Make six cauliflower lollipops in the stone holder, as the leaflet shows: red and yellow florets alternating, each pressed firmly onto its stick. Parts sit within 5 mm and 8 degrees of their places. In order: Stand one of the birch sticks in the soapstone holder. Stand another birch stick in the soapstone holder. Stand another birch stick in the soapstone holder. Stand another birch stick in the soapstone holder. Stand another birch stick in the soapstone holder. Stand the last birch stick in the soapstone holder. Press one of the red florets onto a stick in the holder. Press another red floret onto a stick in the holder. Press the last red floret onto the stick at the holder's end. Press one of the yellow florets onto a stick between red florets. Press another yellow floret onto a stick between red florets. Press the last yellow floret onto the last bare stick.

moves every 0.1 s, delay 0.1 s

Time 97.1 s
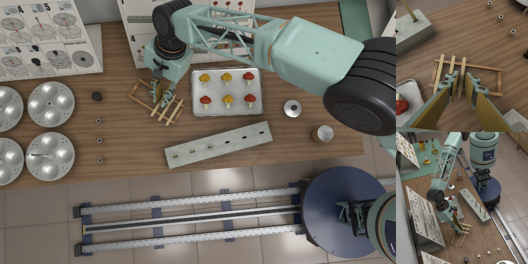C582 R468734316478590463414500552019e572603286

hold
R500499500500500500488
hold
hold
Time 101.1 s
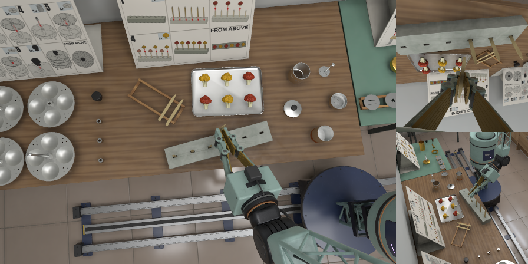C582 R520705278470555578405477479009e576545209

R511511488513499490500
R510514489510499491500
R507515491507499494500
R503514494504500496500
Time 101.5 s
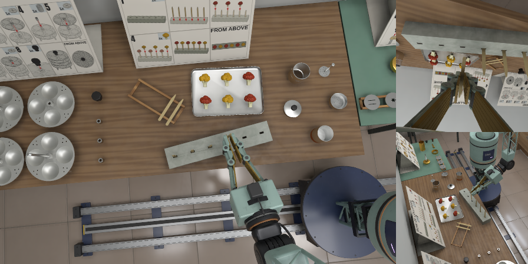C582 R526709274474544586404495474009e567555201

R501510498
R500505500
hold
hold
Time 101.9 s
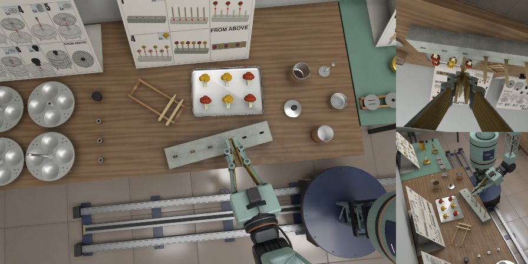C582 R528713272476542587404500473009e563560198

R499504499
R499508498
R499510499
R500511500
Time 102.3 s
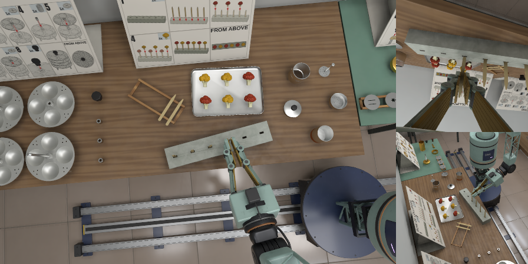C582 R527715272476542587404500474009e562562198

R500514500
R500517500
R500516500
R500512500
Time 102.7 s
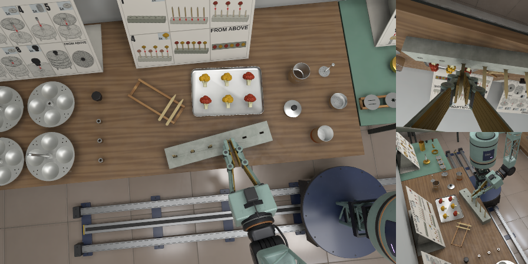C582 R527721272476542587404500474009e559567198

R500506499
hold
R500501500
hold
R500500500500500500500
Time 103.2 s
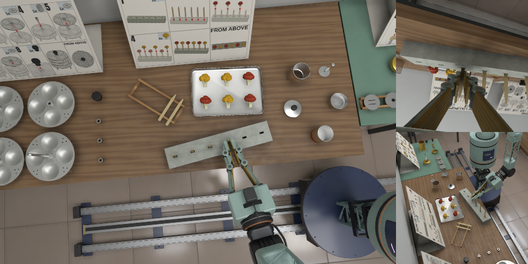C582 R527724272476542588404500473009e557571198

hold
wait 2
R500500500500500500510
hold
hold
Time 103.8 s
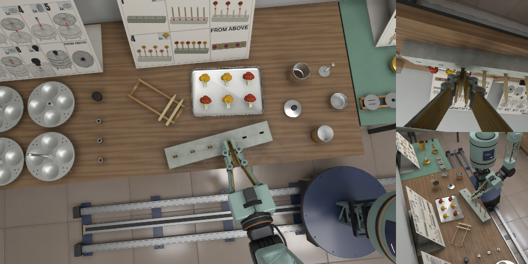C582 R527724272476542588404500474009e557571198

hold
hold
hold
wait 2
R501500500499500500500
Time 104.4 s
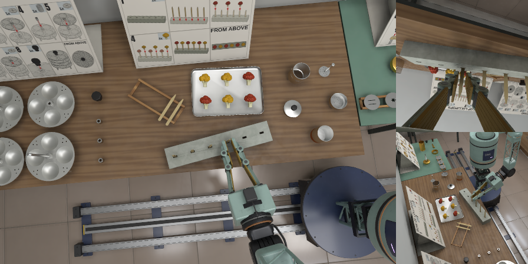C582 R527724272476542588404500474019e557571198

hold
hold
hold
R500495496500499500500
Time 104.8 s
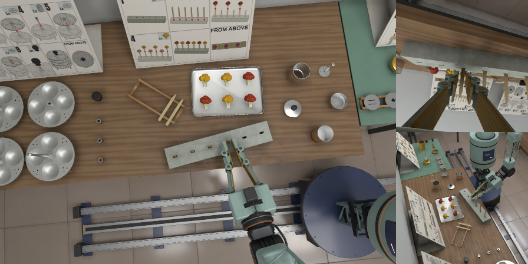C582 R528724272476542587404500473019e557570198

R501489492499498500500
R501478491496499503500
R501471493492500506500
R499469496488501508500
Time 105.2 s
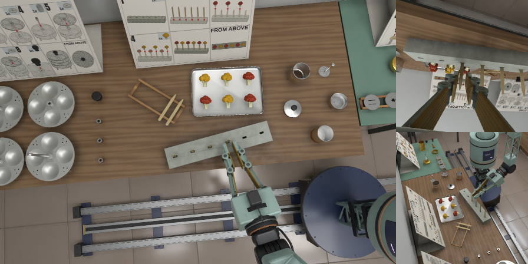C582 R528717269473545585404495472019e561564197

R496474499486502509500
R493480502484503509500
R491483503483503509500
R490484506483503510500
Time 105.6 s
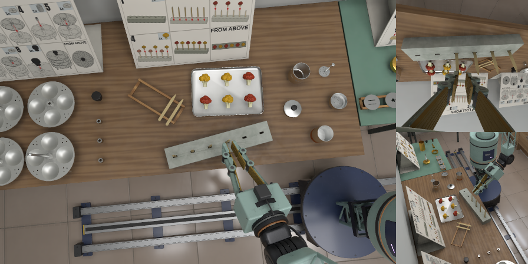C582 R526707268469557576405477478019e575545202

R488486507483503510500
R486488509483503509500
R485490511483503509500
R483493513482503508500
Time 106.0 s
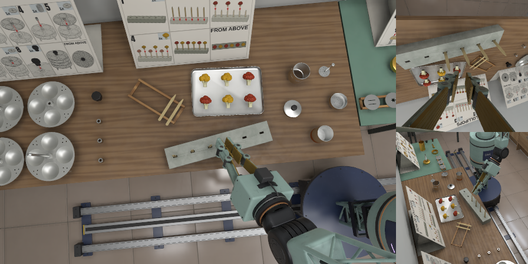C582 R520701272464569563409460491019e588532211

R482495514482503508500
R481496515482504507500
R481498516482503507500
R480500517481503507500
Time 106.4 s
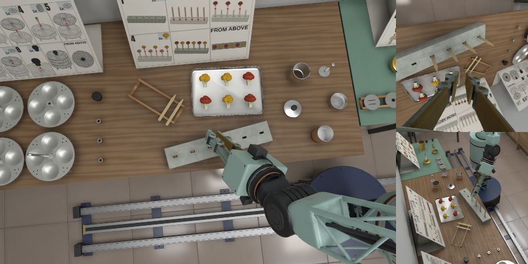C582 R513699277460579547413451509019e597527222

R480502517481503506500
R478503517481503505500
R478504519481503504500
R478505520481502502500
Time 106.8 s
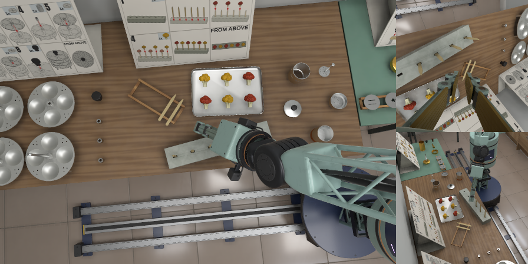C582 R504701284457586528418450527019e600528235

R475504520480501501500
R471503520480501500500
R473507521480501500500
R474511521481501499500
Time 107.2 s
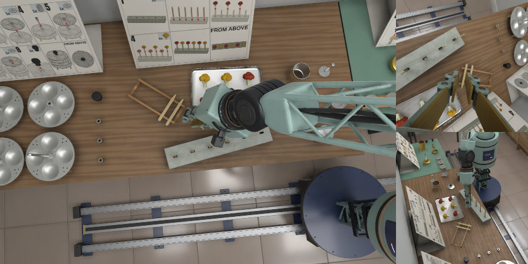C582 R495704293458591505419460543019e598535250

R474514522481500498500
R474517522482499496500
R475520523483499494500
R477521521485499493500
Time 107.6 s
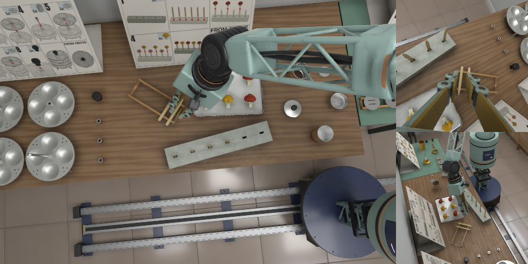C582 R485710302466592481417480552019e590552266

R478523520487499493500
R482524517491499495500
R485525514494499497500
R490521508
